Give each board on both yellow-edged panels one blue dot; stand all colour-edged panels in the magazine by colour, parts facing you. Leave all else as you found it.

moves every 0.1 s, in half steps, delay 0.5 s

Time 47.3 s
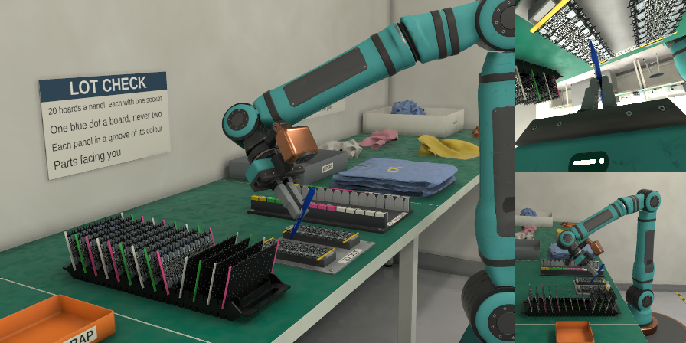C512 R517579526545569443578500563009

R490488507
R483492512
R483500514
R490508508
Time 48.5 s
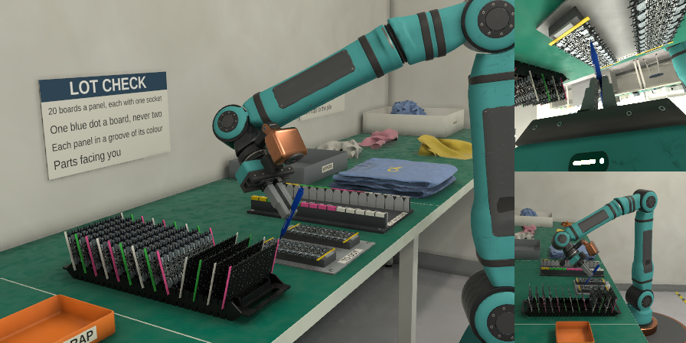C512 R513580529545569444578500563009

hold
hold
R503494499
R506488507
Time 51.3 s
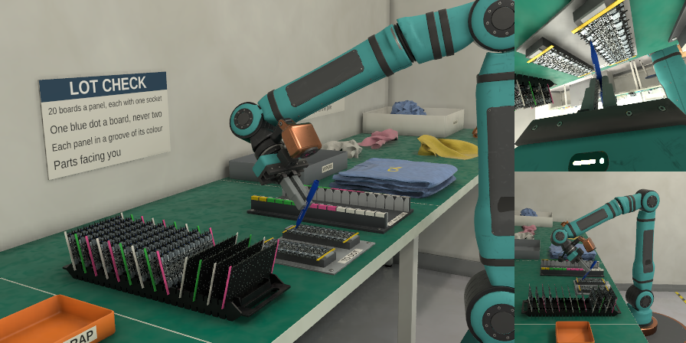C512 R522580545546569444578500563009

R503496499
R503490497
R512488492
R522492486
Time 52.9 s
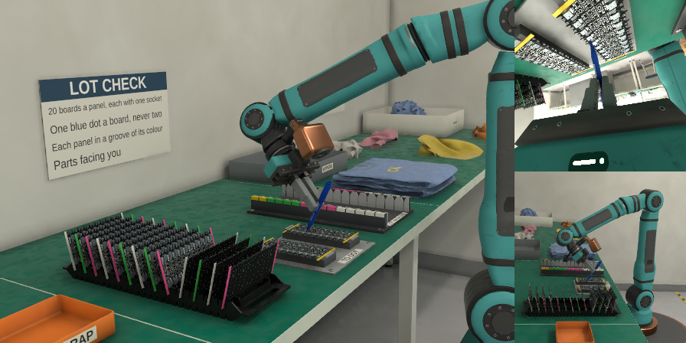C512 R528580541546569444578500563009

hold
R514498493
R523500488
R524504486
R517508492
R508508497
hold
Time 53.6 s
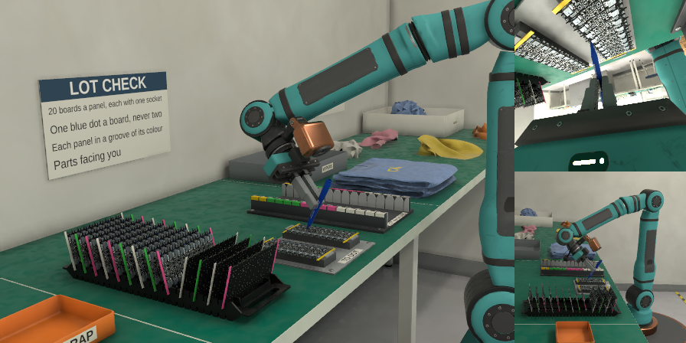C512 R528579541546569444578500563009

R503496499
R505490498
R514490493
R524492486
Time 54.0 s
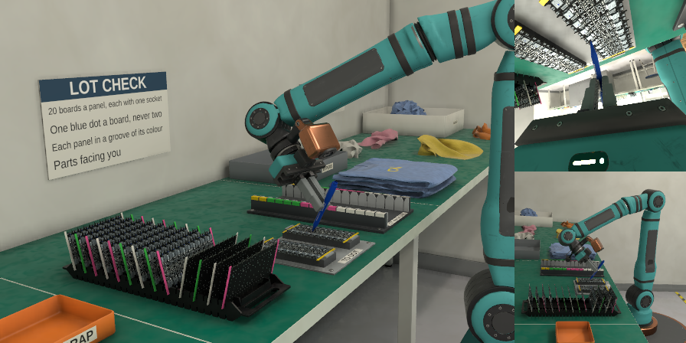C512 R531580539546569444578500563009

R522500486
R515506491
R506508496
R503504499
R503496499
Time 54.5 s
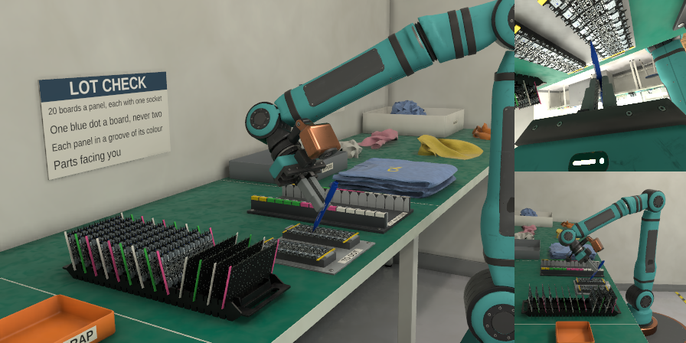C512 R532580539546569444578500563009

R505490498
R514490493
R524492486
R522500486
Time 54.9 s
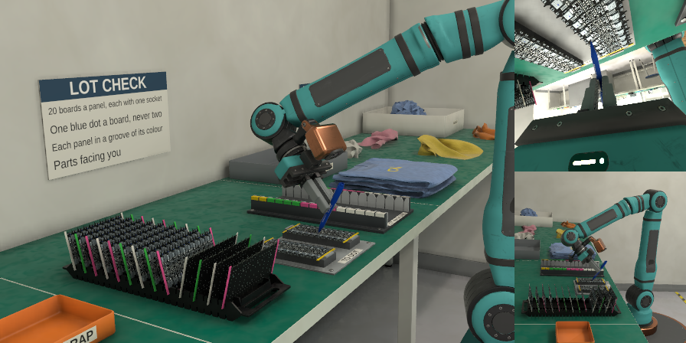C512 R534580538546569444578500563009

R516506490
hold
hold
R502496501
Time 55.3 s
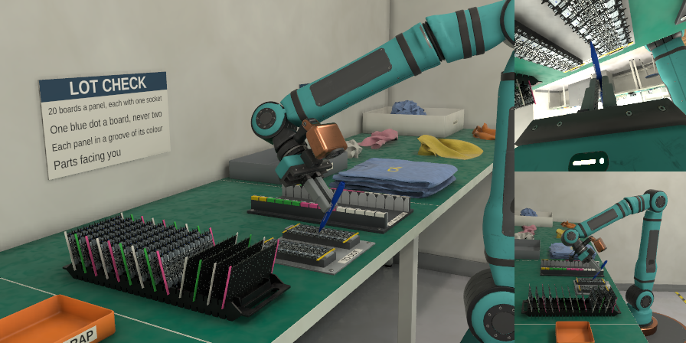C512 R535580537546569444578500563009

R504490500
R514490493
R524492486
R522500486
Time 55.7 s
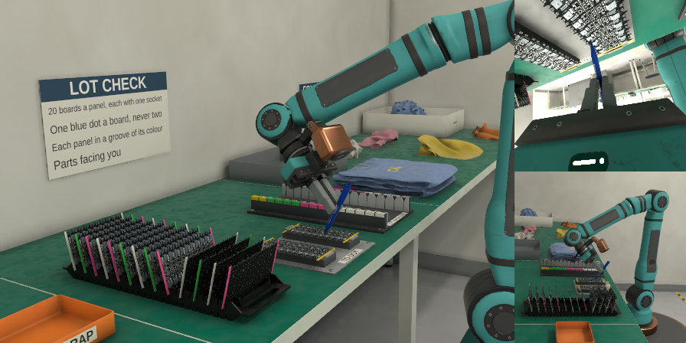C512 R537580535546569444578500563009

R515506491
hold
hold
R503496499
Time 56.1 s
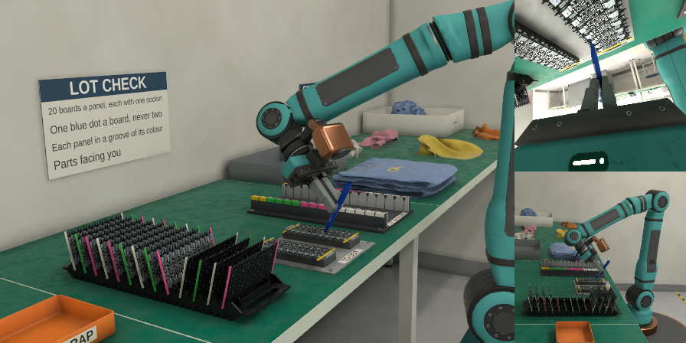C512 R538580535546569444578500563009

R505490498
R514490493
R524492486
R522500486
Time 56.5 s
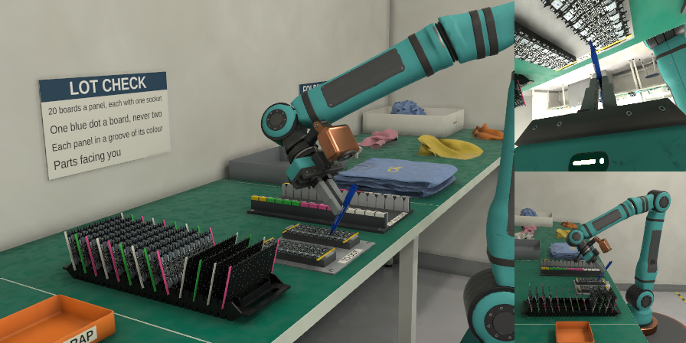C512 R539580534546569444578500563009

R516508490
hold
R503504499
R502494501
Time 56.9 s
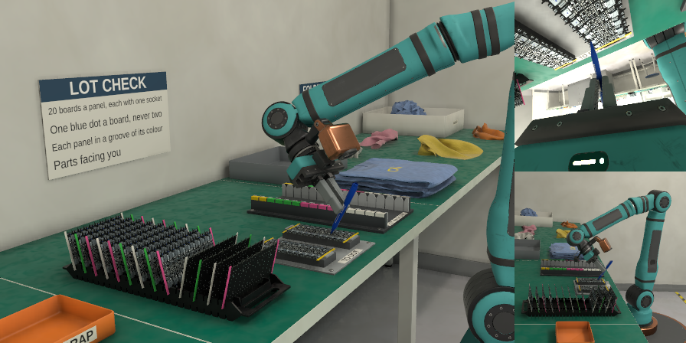C512 R541579533546569444578500563009

R503490499
R512490492
R522492486
R522500486
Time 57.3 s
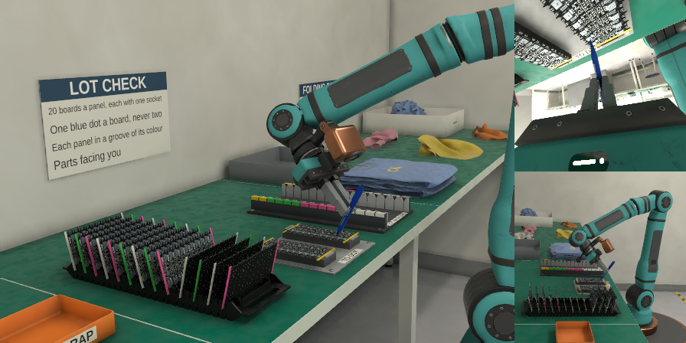C512 R543580532546569444578500563009

R516506490
R508508497
hold
R503496499
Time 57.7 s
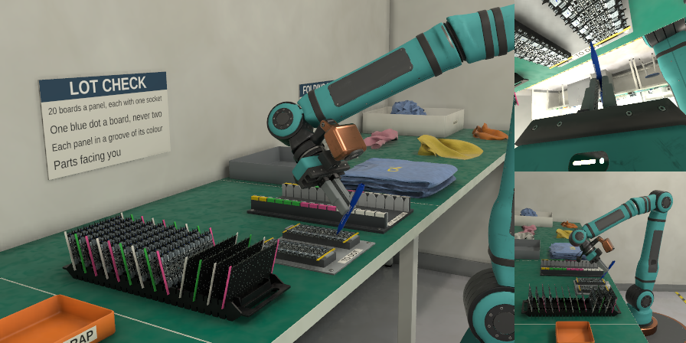C512 R544580531546569444578500563009

R505490502
R522488523
R539488546
R544494553
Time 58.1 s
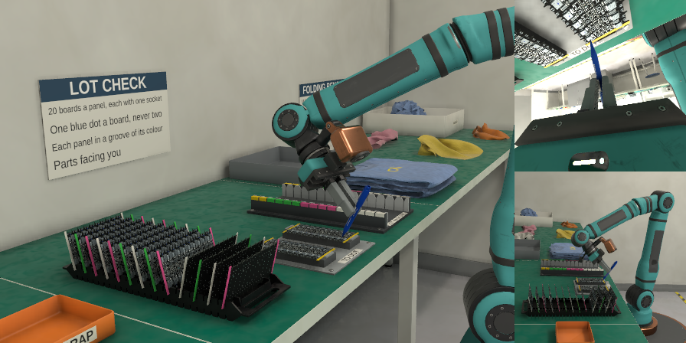C512 R545580530546569444578500563009

R537500545
R522506525
R510510511
R505508504
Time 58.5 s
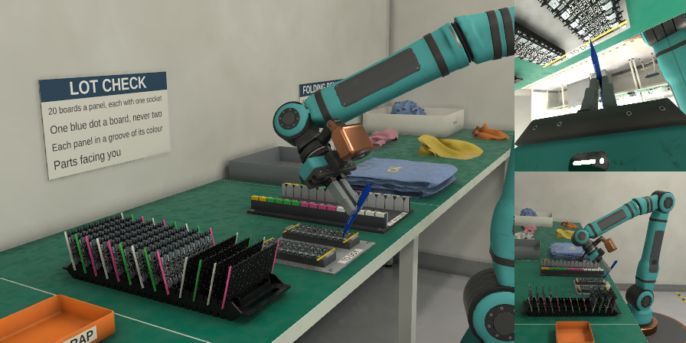C512 R548579533546569444578500563009

hold
R503496499
R500490500
R490490507
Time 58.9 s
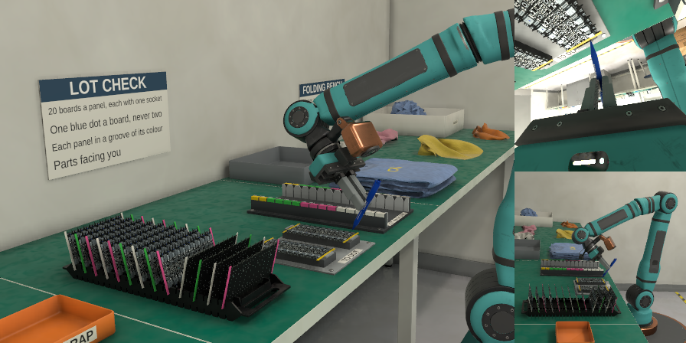C512 R552580538546569444578500563009

R481492513
R481502513
R488508508
hold
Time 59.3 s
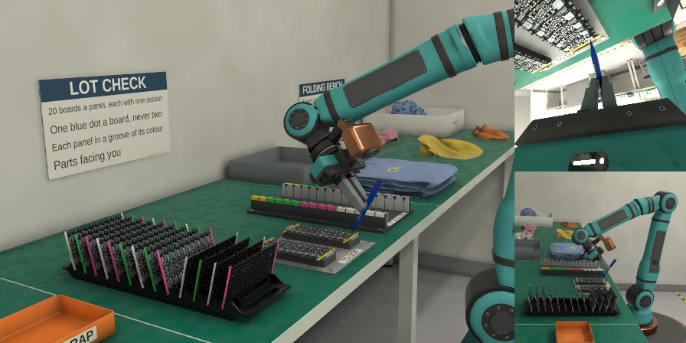C512 R552580538546569444578500563009

hold
R501494498
R501490498
hold
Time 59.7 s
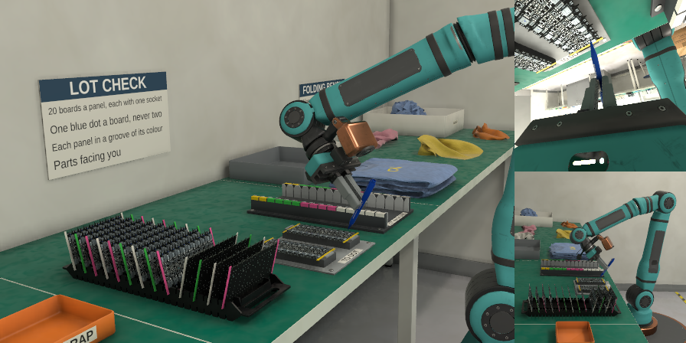C512 R549580540546569444578500563009

R503492499
hold
hold
hold
hold
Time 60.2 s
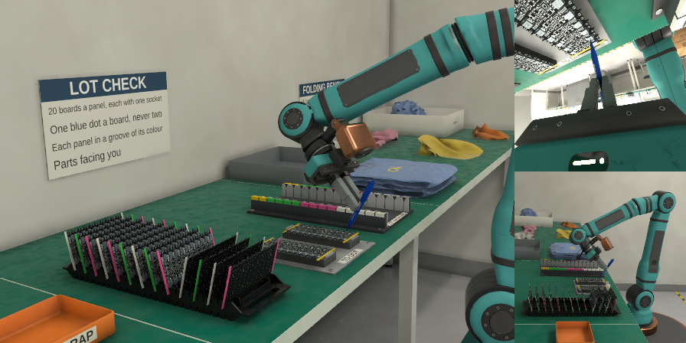C512 R549580540546569444578500563009

hold
R490498507
R482500511
R479504513
R488510508
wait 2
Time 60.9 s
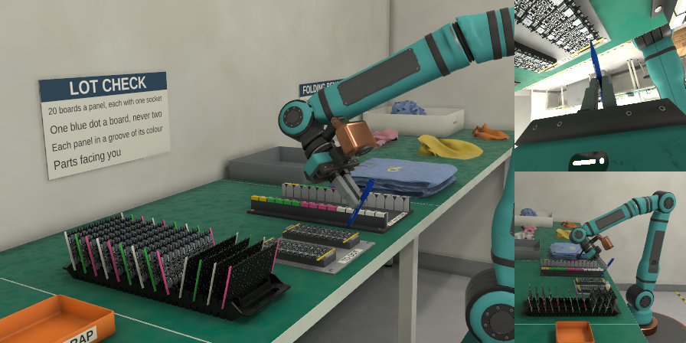C512 R549579540546569444578500563009

R503496499
R500492500
R490490507
R481492513
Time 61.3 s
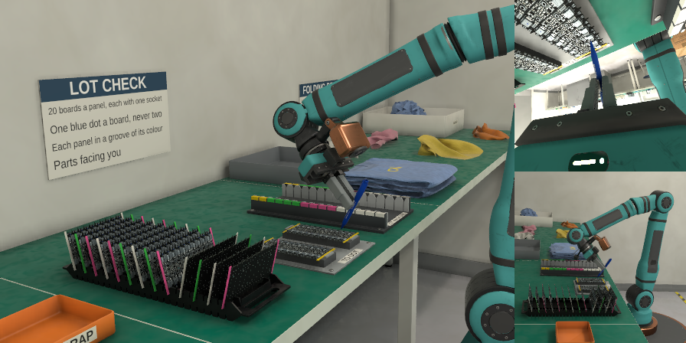C512 R546581542546569444578500563009

R481500513
R488508508
hold
hold
R503496499
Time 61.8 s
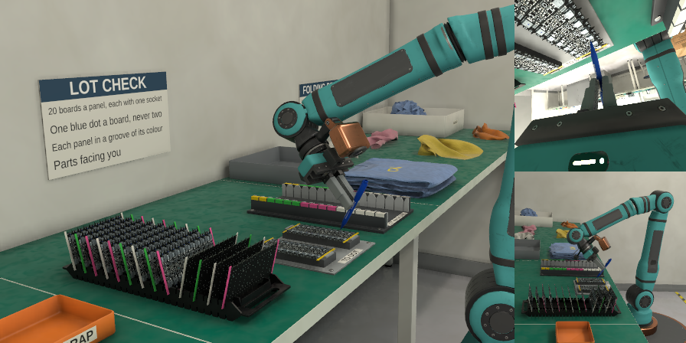C512 R546580542546569444578500563009

R500492500
R490490507
R481492513
R481500513
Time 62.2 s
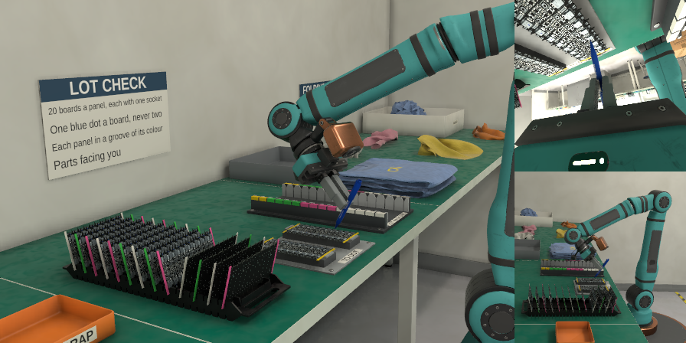C512 R543581544546569444578500563009

R488506508
R497508503
R503504499
R503496499
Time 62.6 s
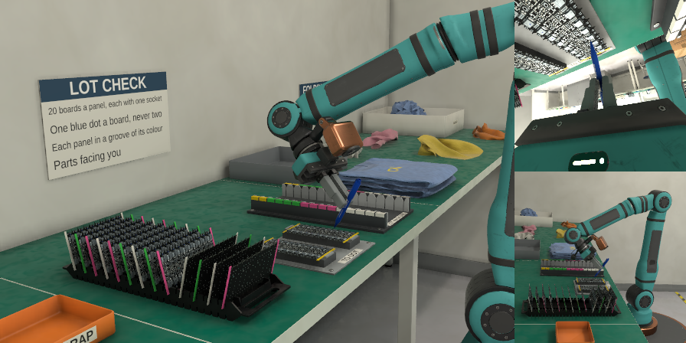C512 R542580545546569444578500563009

R500490500
R490490507
R481492513
R481502513
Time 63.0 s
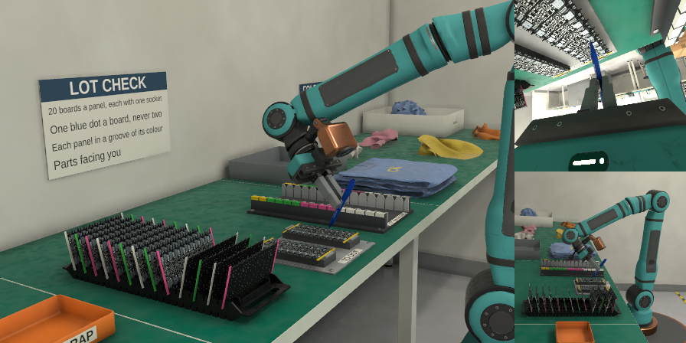C512 R541581546546569444578500563009

R488508508
hold
hold
R503496499
R500490500
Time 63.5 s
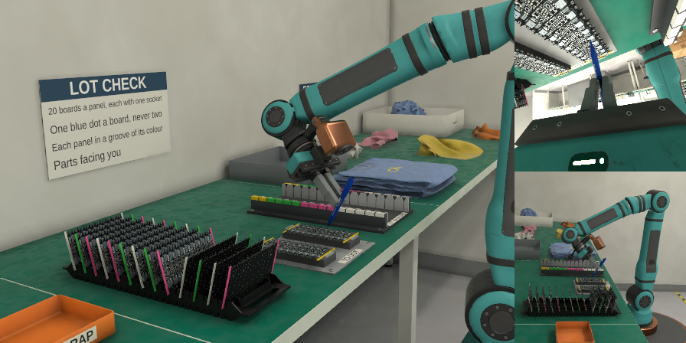C512 R539580547546569444578500563009

R490490507
R482492511
R481500513
R490508508
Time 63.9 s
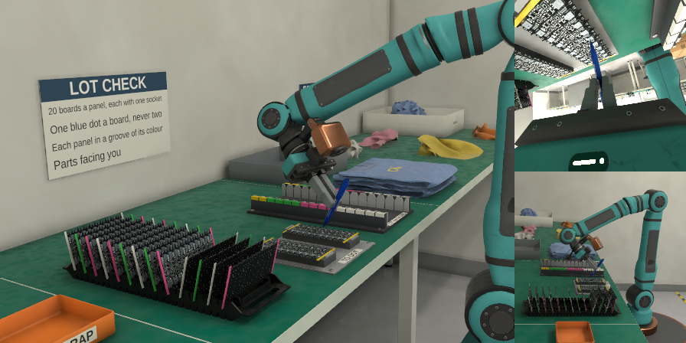C512 R538581548546569444578500563009

hold
hold
R503496499
R500490500
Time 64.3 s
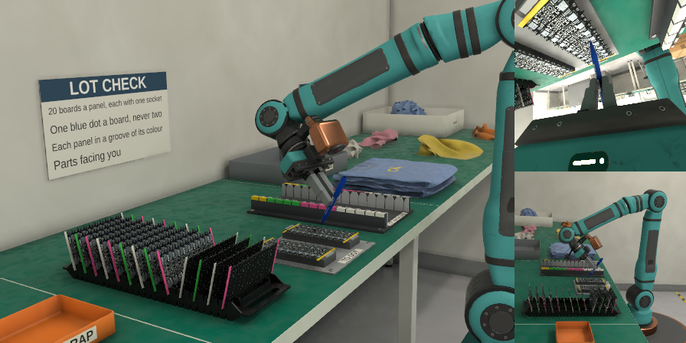C512 R535580549546569444578500563009

R490490507
R482492511
R481500513
R488506508
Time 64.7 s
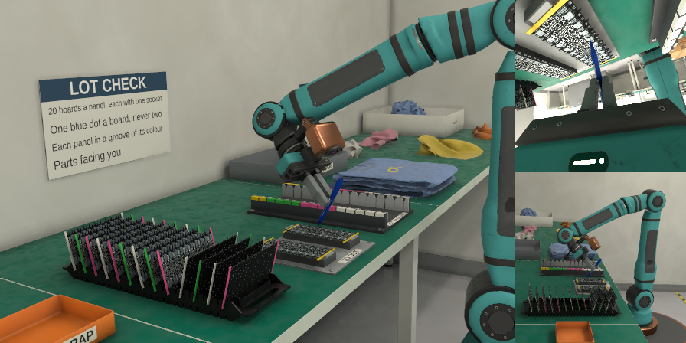C512 R535581550546569444578500563009

R497508503
R502504501
R503496499
R500490500
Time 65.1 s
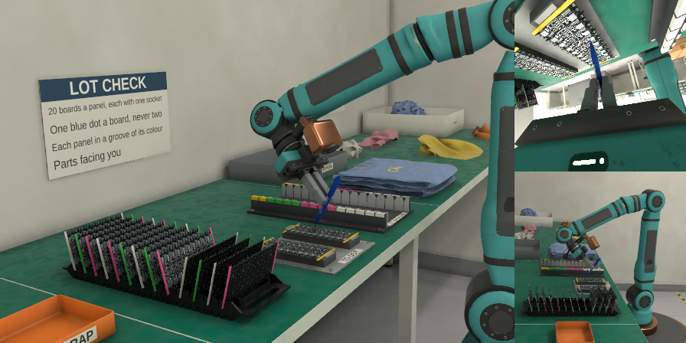C512 R533580551546569444578500563009

R490490507
R481492513
R481502513
R490506508
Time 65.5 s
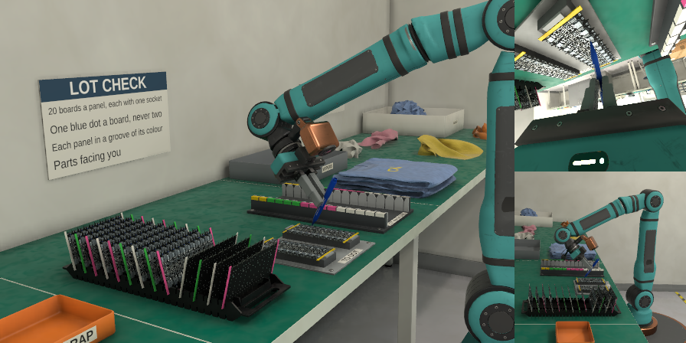C512 R532581551546569444578500563009

R497506503
hold
R502496501
R500490500
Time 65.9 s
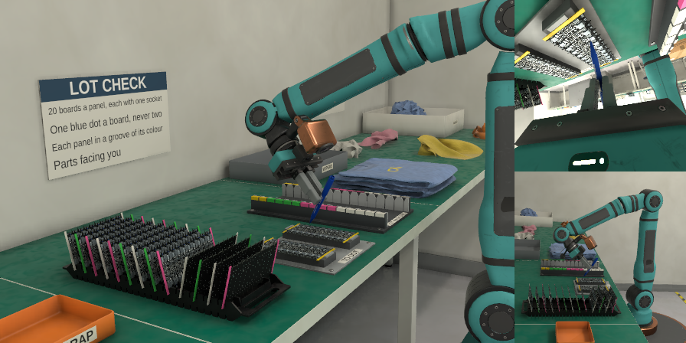C512 R530580553546569444578500563009

R490490507
R482492511
R481500513
R490508508
hold
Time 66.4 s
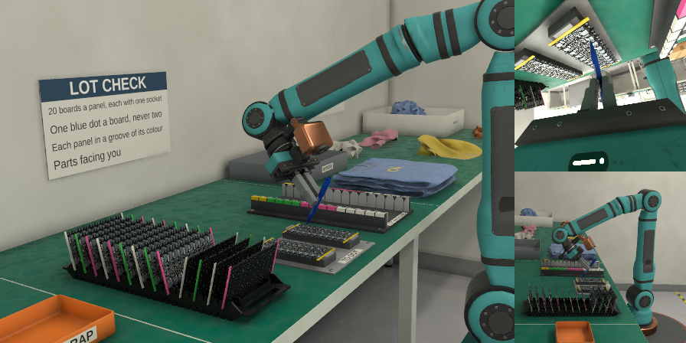C512 R529581553546569444578500563009

hold
R503494499
R502488501
R503480499
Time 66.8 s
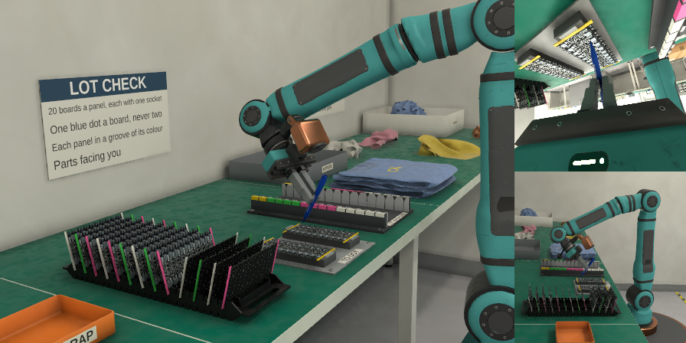C512 R526580555546569444578500563009

R503474499
R503478499
hold
hold
